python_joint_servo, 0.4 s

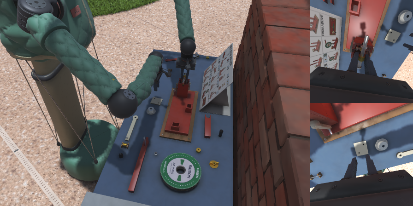R joints 66 29 -101 115 59 -79 -83, 559 17 126, 3 0 -100, -11 -99 0, 26. L joints 86 33 -114 103 80 -65 -17, 719 87 184, 0 1 -100, -100 1 0, 18. Torso joints 869. Base. Camera 800 -1126 1131, -15 70 -70, 98 22 0
right.servo_j([1.149, 0.503, -1.764, 2.000, 1.022, -1.382, -1.444])
right.gripper.move(0.026)
left.servo_j([1.509, 0.571, -1.995, 1.800, 1.392, -1.142, -0.294])
left.gripper.move(0.018)
torso.move(0.869)
base.move(0.000, 0.000, 0.000)

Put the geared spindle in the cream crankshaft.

right.servo_j([1.139, 0.499, -1.765, 1.976, 1.044, -1.371, -1.466])
left.servo_j([1.509, 0.571, -1.995, 1.801, 1.391, -1.142, -0.293])
left.gripper.move(0.001)
